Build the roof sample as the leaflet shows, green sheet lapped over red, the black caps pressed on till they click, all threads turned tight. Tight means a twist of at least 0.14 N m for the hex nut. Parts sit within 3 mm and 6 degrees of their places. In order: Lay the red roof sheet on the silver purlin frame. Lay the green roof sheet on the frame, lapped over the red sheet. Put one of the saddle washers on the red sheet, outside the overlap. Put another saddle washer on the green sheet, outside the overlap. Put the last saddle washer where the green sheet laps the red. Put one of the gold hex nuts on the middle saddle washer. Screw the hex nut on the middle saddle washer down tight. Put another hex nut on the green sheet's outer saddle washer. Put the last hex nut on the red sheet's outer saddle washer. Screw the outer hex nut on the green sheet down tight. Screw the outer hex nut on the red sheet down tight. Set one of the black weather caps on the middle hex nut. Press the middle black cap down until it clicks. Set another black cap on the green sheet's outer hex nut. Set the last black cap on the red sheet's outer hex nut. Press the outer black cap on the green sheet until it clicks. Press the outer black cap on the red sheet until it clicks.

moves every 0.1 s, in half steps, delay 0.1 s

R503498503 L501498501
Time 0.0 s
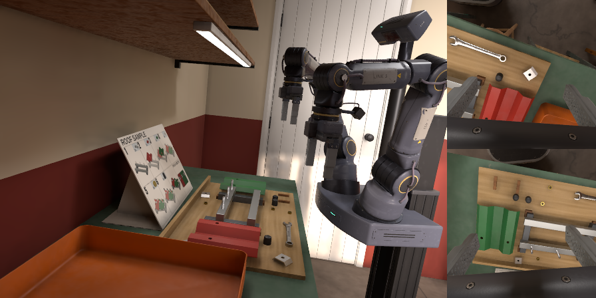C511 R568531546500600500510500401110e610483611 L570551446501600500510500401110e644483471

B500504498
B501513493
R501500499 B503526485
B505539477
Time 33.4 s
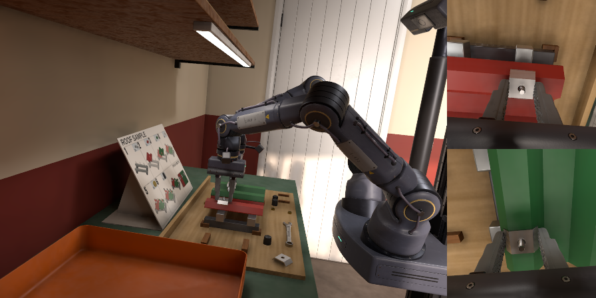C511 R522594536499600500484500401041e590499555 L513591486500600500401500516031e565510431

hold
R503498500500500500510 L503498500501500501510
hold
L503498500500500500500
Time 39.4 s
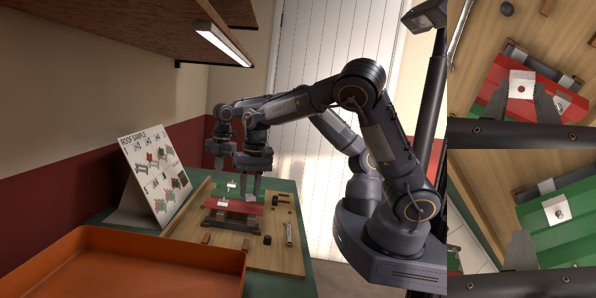C511 R509585539500600500593500463000e583508559 L531583483501600500403501477031e578497426

R541494568501408499500 L457492591500532500500
R543494566503408500500 L462494580500530500500
R541494562500410500500 L469498566501526501500
R539492561500410500500e536498555 L478506553501524501500
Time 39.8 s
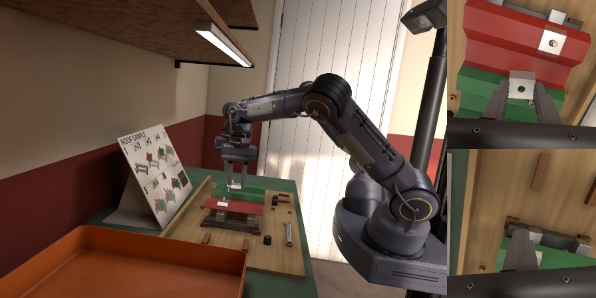C511 R517584553500600500596500528000e591504571 L522582502501600499400501499031e567505440

R538492559500410500500 L483516539501522501500
R533494552500410500500 L491522522501516501500
R532494548500410500500 L496520507500508500500
R529496543501414499500 L500512500
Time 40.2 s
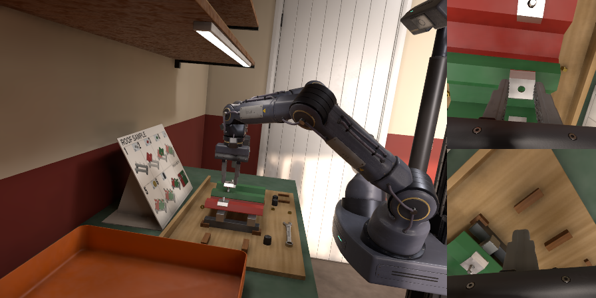C511 R525583567500600500553500585000e601503584 L518585511500600500401500515031e562512448

R524494536501422499500
R520496526500446500500
R515496519500470500500
hold
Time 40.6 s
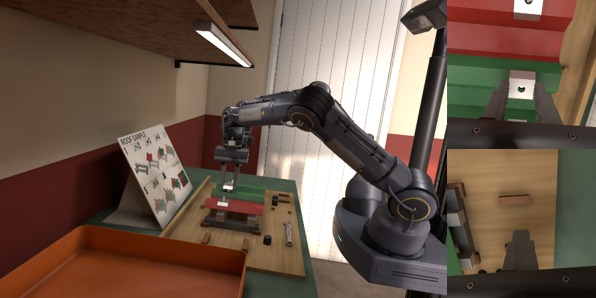C511 R530582574500600500508500600000e605503588 L517586511501600500401501516031e562512449

hold
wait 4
L503498497
hold
hold
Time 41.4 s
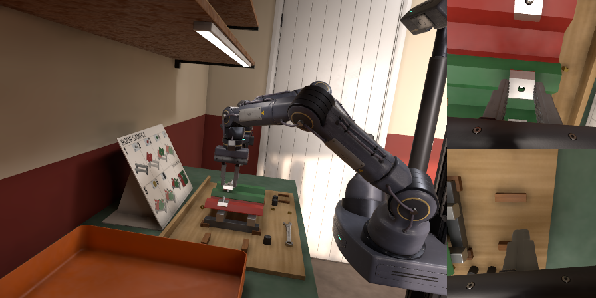C511 R530582575500600500506500600000e605503588 L517586511500600500401501516031e562512448

hold
L500500497
L500504497
L500506497
L503506497
L503506497
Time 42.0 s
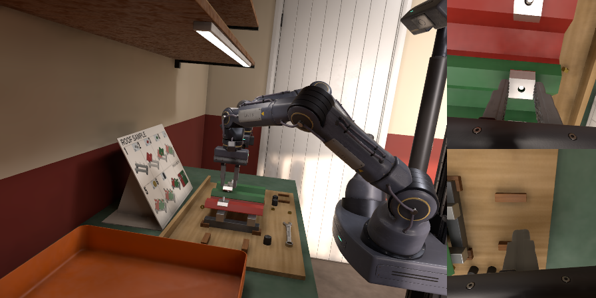C511 R530582575500600500506500600000e605503588 L517587511501600500401501516031e562512448

L501506499
L501506499
L501506499
L501506499
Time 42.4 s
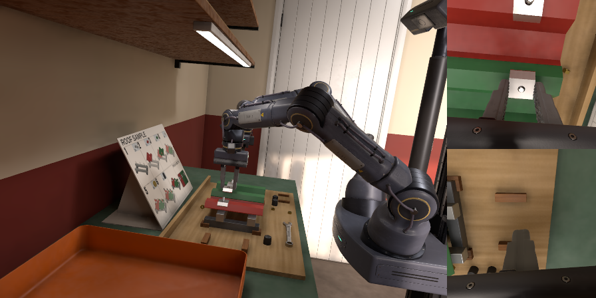C511 R530582575500600500506500600000e605503588 L517588511500600500401501516031e562513448

L501508499e494510497
L503508497e493510496
L504506498
L503502500501500501500
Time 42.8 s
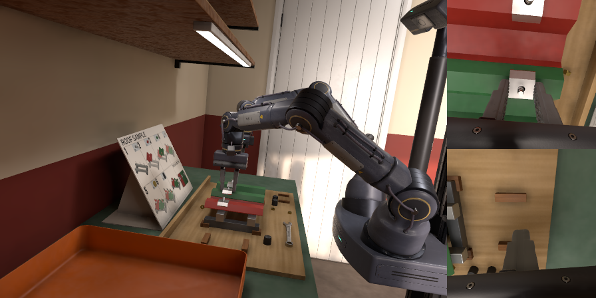C511 R530582575500600500506500600000e605503588 L517590511500600500401500515031e561514448

hold
hold
hold
L501498499500500500510
hold
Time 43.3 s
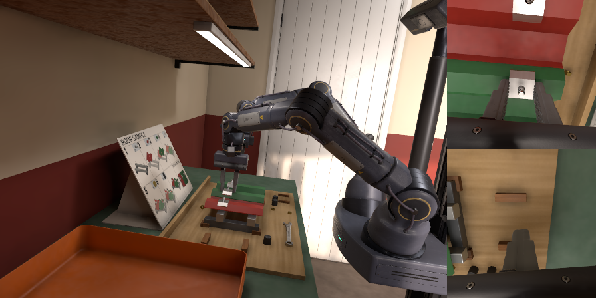C511 R530582575500600500506500600000e605503588 L517591511500600500401500515031e561514448

hold
hold
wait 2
R508500491500500500527 L501490499
R522502476 L501474499
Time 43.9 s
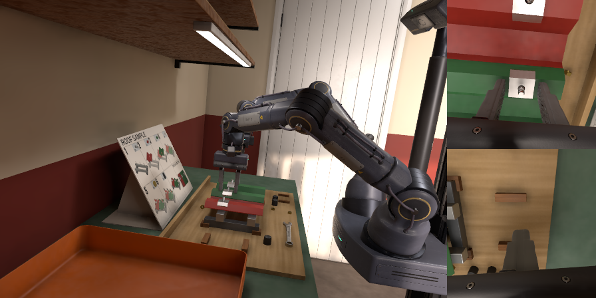C511 R530582575500600500506500600000e605503588 L517591511500600500401500515041e561514448

R538502456500508500500 L500460500500490500500
R554504435500518500500 L496454502500470500500
R564506421500530500500 L480460504500450500486
R573506412500536500500 L461474507500434500500
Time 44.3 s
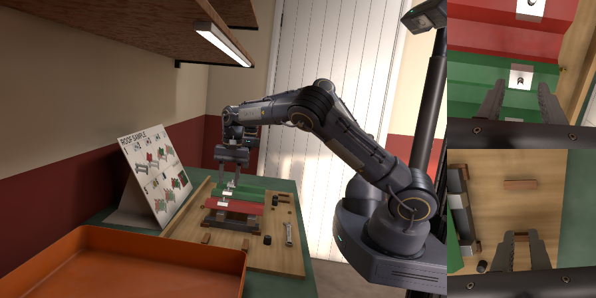C511 R537583567500600500512500599025e609499586 L517584511500600500400500507041e562512449

R575508409500540500500 L444494514500424500500
R575508409500542500500 L431508516500418500500
R574510410500544500500 L430522514500418500500
R573512412500546500500 L441534511501420501500
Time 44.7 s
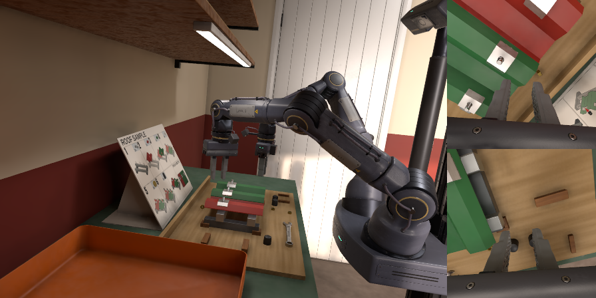C511 R554585546500600501542500591027e616490579 L503582514501600500414500449027e559520462

R570524418500546500500 L459548506500426503500
R565540424499544499500 L480558501500434503500
R555548434497540500500 L496560499501454501500
R548548441500538500500 L503556497500476500500e488522492
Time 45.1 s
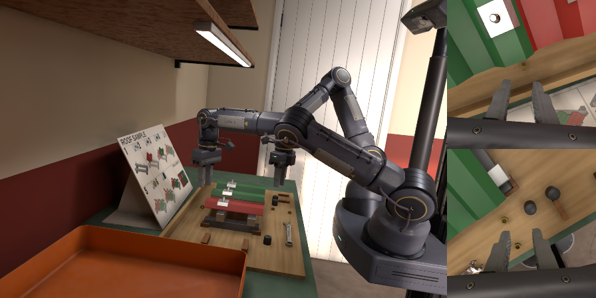C511 R566590532500600501566500575027e616488574 L496591516500600500446500416027e557527466

R536536457500530500500 L507546498
R527528468499520499500 L507544498
R516516482500512500500 L504538498
R508506491 L504530501
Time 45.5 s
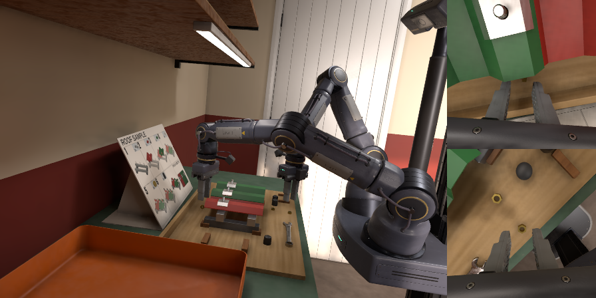C511 R574599522500600500581500559027e610488568 L497602515500600500455500411027e555530465

L504518501
L506508505
L508502510
L508498512
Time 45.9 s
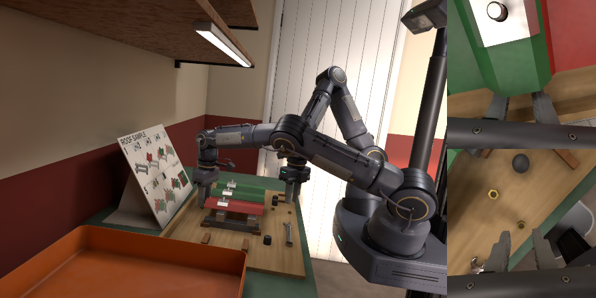C511 R575600521500600501582500557027e610489567 L497607516500600500455500411027e555532465

L508498510
L506498508
L503494503500502500500
L497484497500506500500
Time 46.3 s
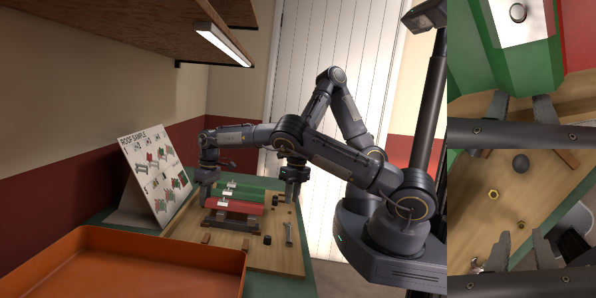C511 R575600521500600501582500557027e610489567 L498607519500600500455500411027e555532467

L493472493501518501500
L490466491501538501500
L491468489500546500500
L491476492500542500500
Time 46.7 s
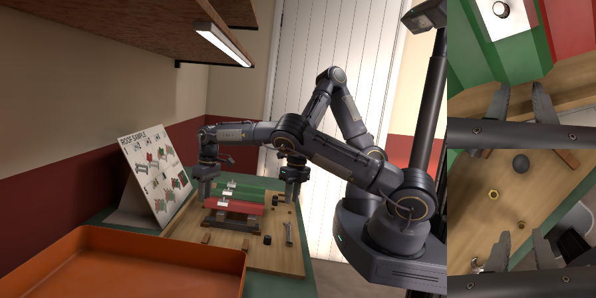C511 R575600521500600501582500557027e610489567 L497603518500600500443500418027e555531466

L496486496500526500500
L500494497500512500500
hold
hold
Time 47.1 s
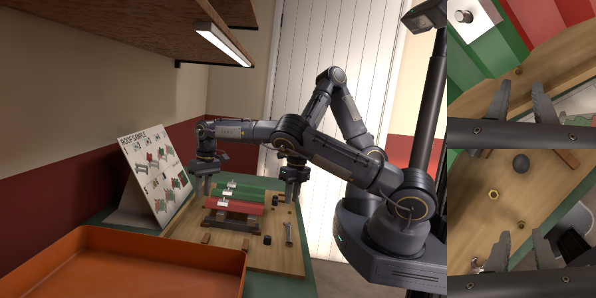C511 R575600521500600501582500557027e610489567 L495600517500600500427500432027e555531466

hold
R501514499499502501500 L507512498500478500500
R503528500499504501500 L510528498500458500500
R504536498500504500500 L511536497500452500500
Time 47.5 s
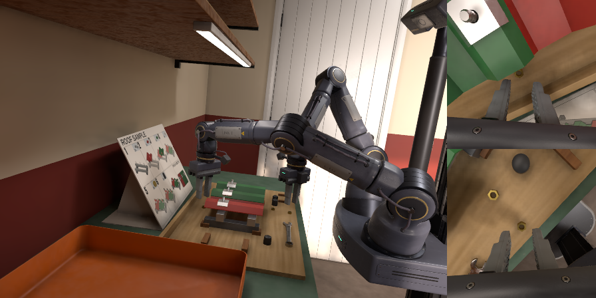C511 R575602521499600500583500556027e609489567 L496601517500600500434500425027e555531466

R503534497500504500500 L510534498500460500500
R503528497 L508526497500474500500
R501520499 L506520500500488500500
R503512500 L503510500
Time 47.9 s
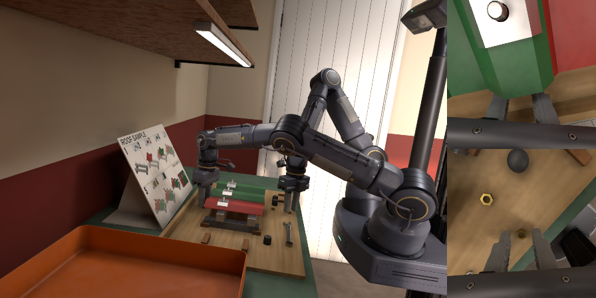C511 R575609521500600500584500555027e603492565 L497609516500600500455500411027e555532466

R501506501500500500473 L503506500500500500473
hold
R501500499
hold
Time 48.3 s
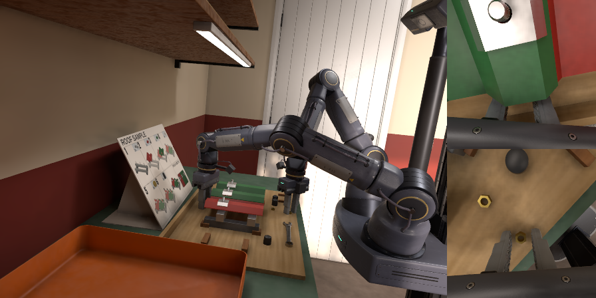C511 R575610521500600500584500555017e602492565 L498610516500600500455500411020e555532466

hold
hold
R501496499 L503496500
R501480499 L503480500
R500462500500498500500 L503462500501494501500
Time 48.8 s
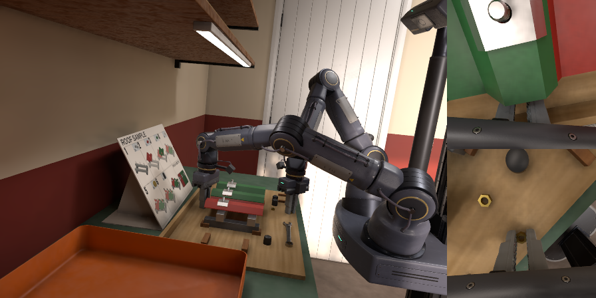C511 R575609521500600500584500555012e602492565 L498609516500600500455500411012e555532466

R495446509500490500500 L501442499501464501500
R487440520500482500500 L503432497500430500500
R468440541500476500500 L501432499500414500500e512482508
R452442559500472500500 L504438498500410500500
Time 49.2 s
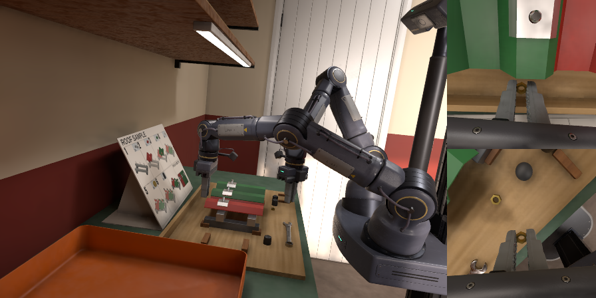C511 R573598524500600500579500562012e610489569 L498597516500600500486500401012e557527466

R442446572500468500500 L507450495500408500500
R440450575501466501500 L511460497500410500500
R434462581501464501500 L520470496501408499500
R433476582501462501500 L527478492501410499500
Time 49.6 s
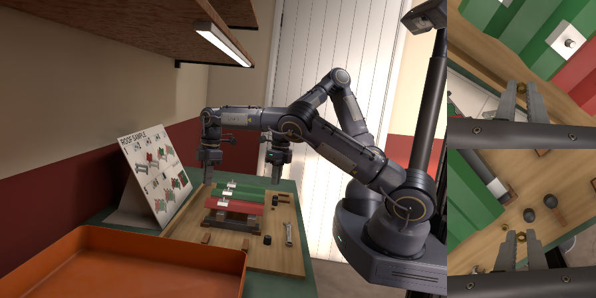C511 R560587539500600500562501578012e617489576 L499588516500600500550500413012e560522467

R431486584500462500500 L532482489500410500500
R431488584501462501500 L538484488500410500500
R436490579501464501500 L541488488500410500500
R439490572501464501500 L539490487500408500500e523462486
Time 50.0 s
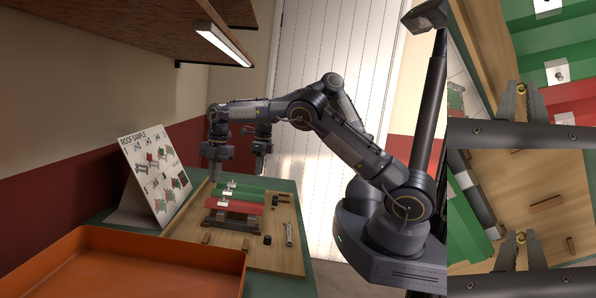C511 R544584559500600499536501593012e612495583 L507584514500600500595500469012e566511464

R448490563501466501500 L535492489500408500500
R456492554501468501500 L535494489503410500500
R465494544500470500500 L534500490503410500500
R473494535500476500500 L531504490500414500500
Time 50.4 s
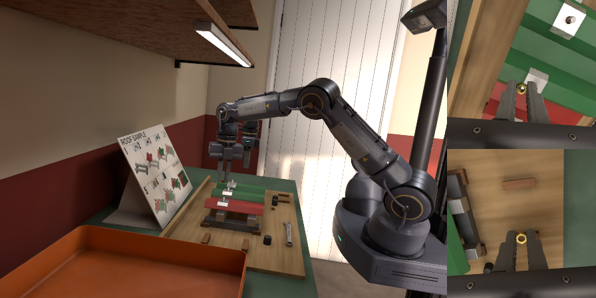C511 R535583570500600500516500599012e608499586 L513583512500600500597500526012e570505463

R477494525501484501500 L525508493499438499500
R484496518501490501500 L520508493500466500500
R493498507
L504500496500496500500
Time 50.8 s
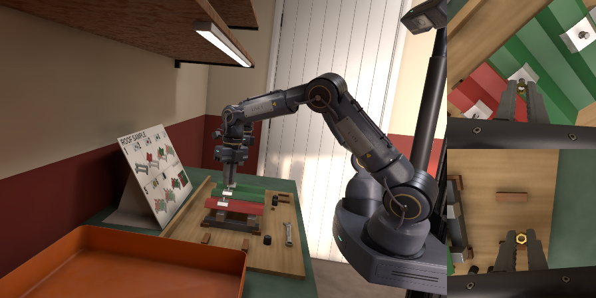C511 R530582575500600500505500600012e605503588 L517585511500600500580500560012e575501463

hold
R501498499
hold
L503502500
L503504500
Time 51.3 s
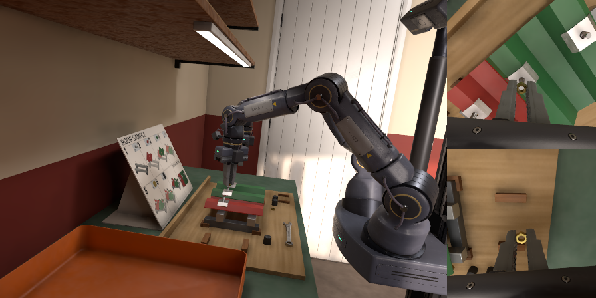C511 R530582575500600500505500600012e605503588 L517585511500600500580500560012e575501463

L501506499
L501506499
L501506499
L501506499
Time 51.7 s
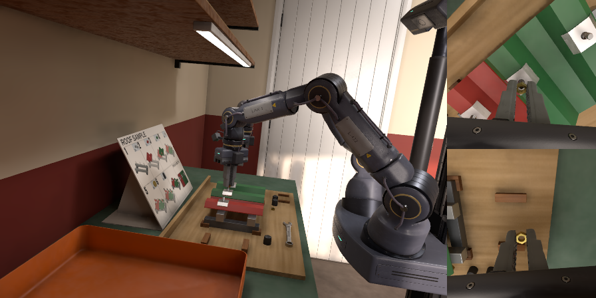C511 R530582575500600500505500600012e605503588 L517587511500600500580500560012e574502464

L503506497
L503506497
L501508499
L501510499
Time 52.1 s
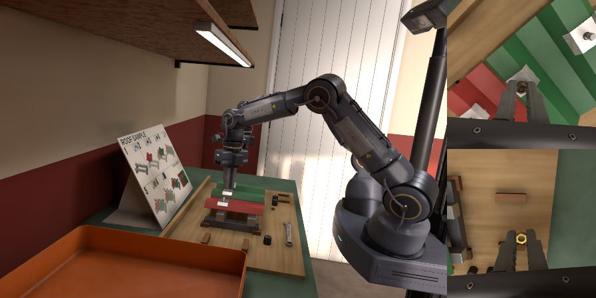C511 R530582575500600500505500600012e605503588 L517588511500600500580500560012e574502464

hold
hold
L503502497500546500500
L503502497500592500500e482512475
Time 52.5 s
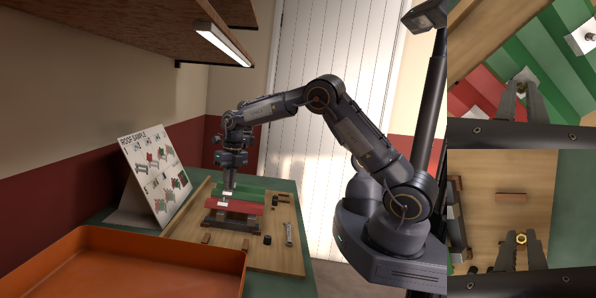C511 R530582575500600500505500600012e605503588 L517589511500600500581500558012e574502464

L503502497500616500500
L503502497500620500500
L503502497500620500500
L503502497500620500500
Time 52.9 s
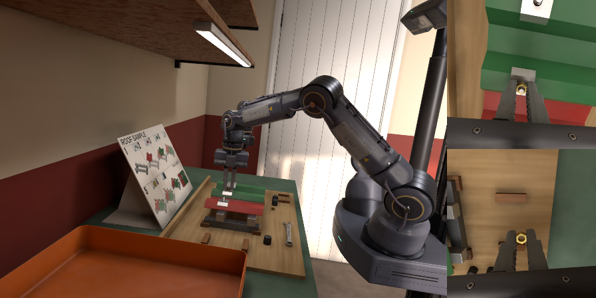C511 R530582575500600500505500600012e605503588 L517589511500600500598500481012e570504459

L503502497500616500500
L503502497500618500500e479518475
L503502497499618501500
L503500497500620500500
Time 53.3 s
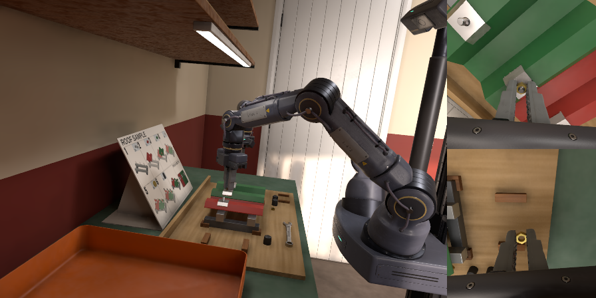C511 R530582575500600500505500600012e605503588 L517589511500600500543500410012e566507454

L503500497500618500500
L503500497500618500500
L501500499500618500500e481524482
L501500499500616500500
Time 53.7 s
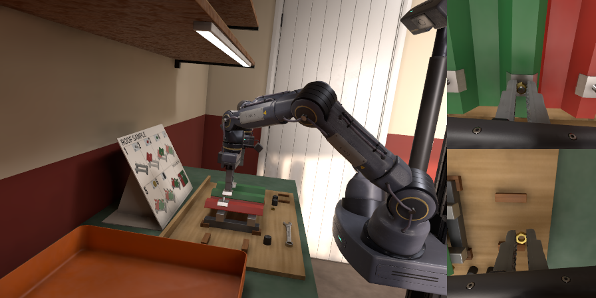C511 R530582575500600500505500600012e605503588 L517589511500600500470500405012e564509451

L501500499500614500500
L501500499499614501500
L501502499499618501500e482524487
L501502499500616500500
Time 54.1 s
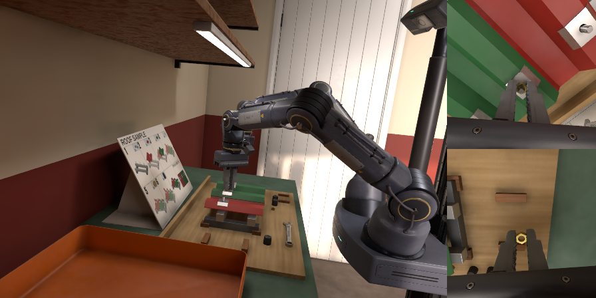C511 R530582575500600500505500600012e605503588 L517589511500600500405500468012e560514447

L501500499500616500500
L501500499500616500500
L501500499500616500500
L501500499500614500500e487526491
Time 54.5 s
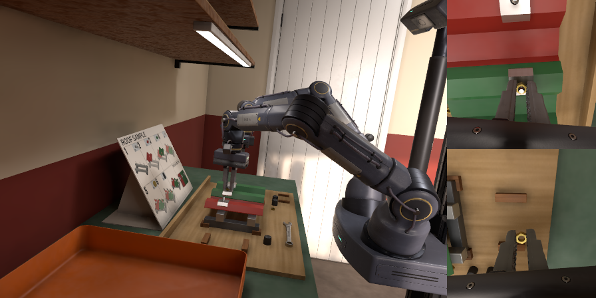C511 R530582575500600500505500600012e605503588 L517589511500600500408500539012e558517445

L503500500500616500500
L503500500500618500500
L503502500499618501500
L503502500500616500500e487524493
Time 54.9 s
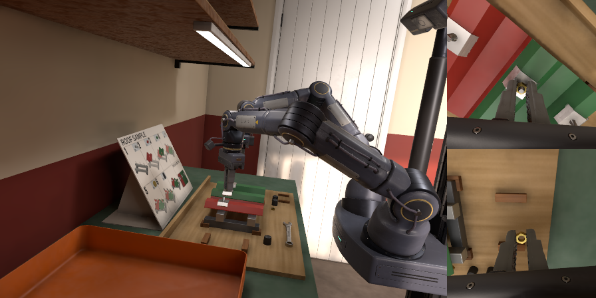C511 R530582575500600500505500600012e605503588 L517589511500600500477500597012e556522443

L503502500500618500500
L503502500500608500511
L503502500500568500500
L503500500500528500500
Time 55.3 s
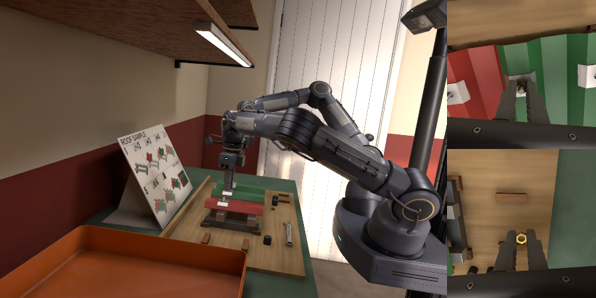C511 R530582575500600500505500600012e605503588 L517589511500600500544500590012e554525442

hold
L503500497
hold
L501498499500492500500
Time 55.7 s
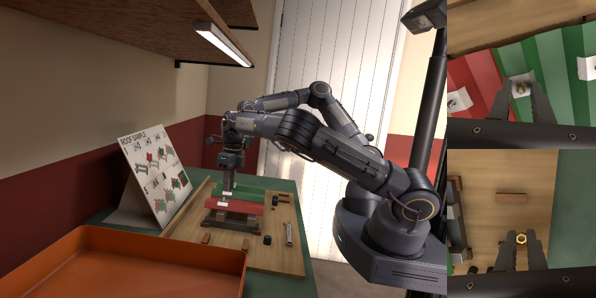C511 R530582575500600500505500600012e605503588 L517590511500600500549500587023e554525442

L501498499500452500500e500500503
L501498499500408500500
L501498499501386501500
L503498500501382501500
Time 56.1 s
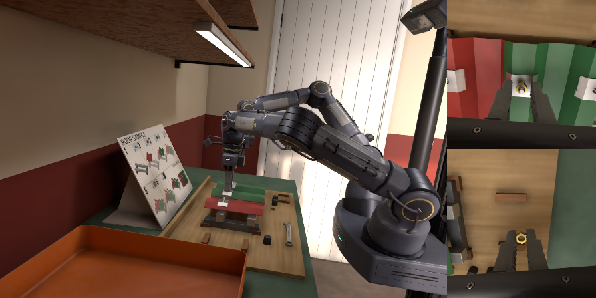C511 R530582575500600500505500600012e605503588 L517590511500600500496500600023e555523443

L503498497501382499500e507486507
L501498499501380499500
L500498497500382500500
L503498500500384500500e509484511
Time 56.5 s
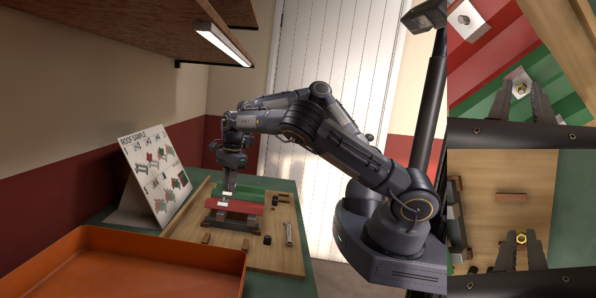C511 R530582575500600500505500600012e605503588 L517589511500600500429500570023e557520444

L503498500500382500500
L503498497500382500500
L501498499501380501500e510484512
L501498499500380500500
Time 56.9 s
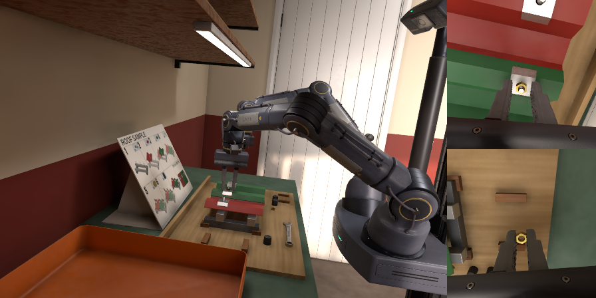C511 R530582575500600500505500600012e605503588 L517589511500600500402500482023e560515447

L501498499500380500500
L501498499501382501500
L504498498503384500500e510486512
L503498497501380499500
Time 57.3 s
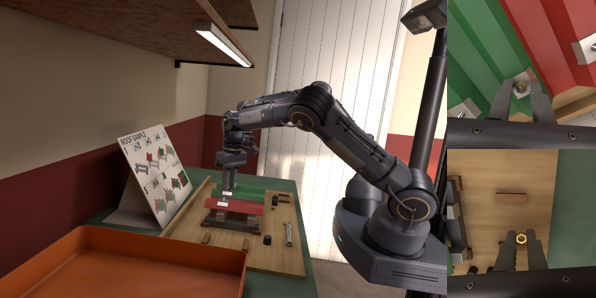C511 R530582575500600500505500600012e605503588 L517589511500600500449500414023e563511450

L501498499500382500500
L501498499500380500500
L501498499501380501500e511488515
L503498497501380501500
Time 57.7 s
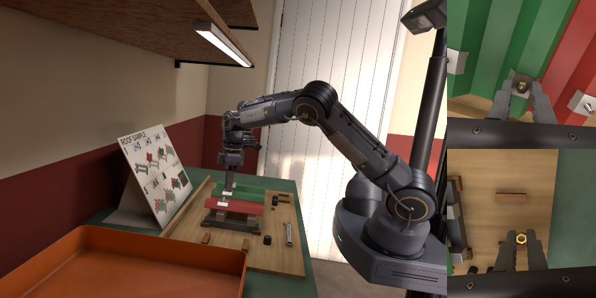C511 R530582575500600500505500600012e605503588 L517589511500600500533500405023e566508453

L503498497501382499500
L503498500501382499500
L501498499500384500500
L501498499500386500500
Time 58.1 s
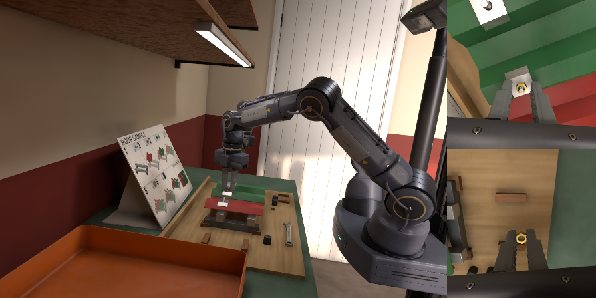C511 R530582575500600500505500600012e605503588 L517589511500600500588500452023e568506456

L501498499501418501500e506496511
L501498499501456501477
L503500497500484500500
L503500497500494500500
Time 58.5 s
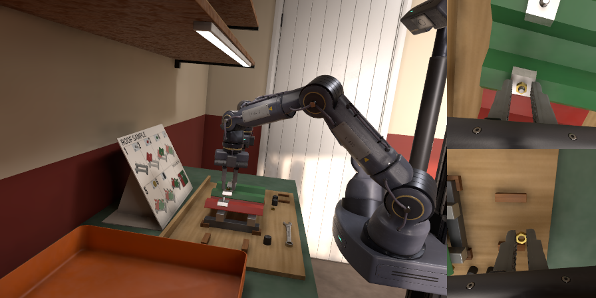C511 R530582575500600500505500600012e605503588 L517589511500600500600500501023e570504459

hold
L501498499
hold
hold
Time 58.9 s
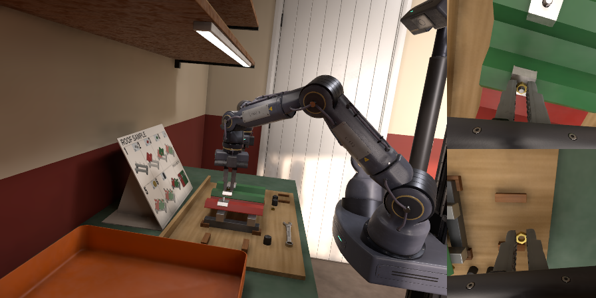C511 R530582575500600500505500600012e605503588 L517589511500600500600500502012e571504459

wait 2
L501498499500548500500
L501498499500596500500
L501498499500618500500
L501498499499622501500
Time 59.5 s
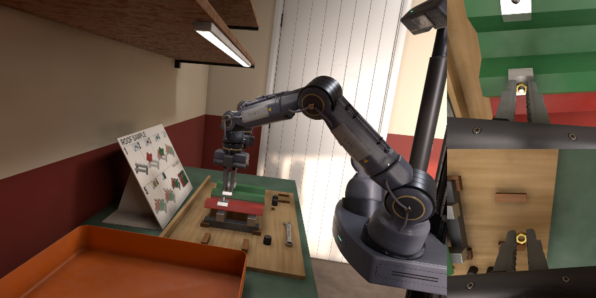C511 R530582575500600500505500600012e605503588 L517589511500600500592500460012e569505458

L501498499499624501500e479520478
L501498499500622500500
L501498499500620500500
L501498499500620500500
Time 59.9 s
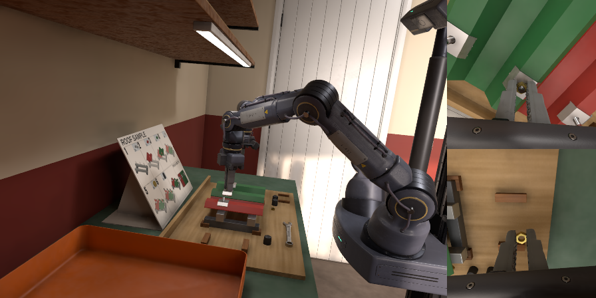C511 R530582575500600500505500600012e605503588 L517589511500600500527500404012e566508453

L501498499500620500500
L501498499499620501500
L501498499499622501500e482524484
L501498499499624501500
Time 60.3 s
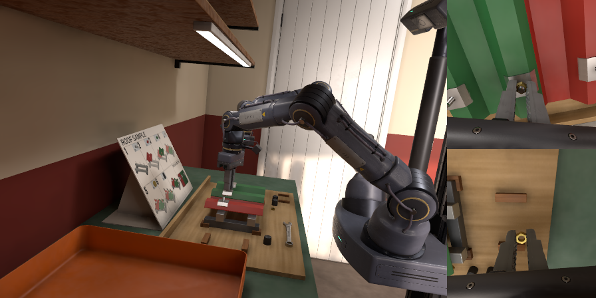C511 R530582575500600500505500600012e605503588 L517589511500600500444500417012e563511450

L501498499500620500500
L501498499500620500500
L501498499499620501500
L501498499499620501500e484524488
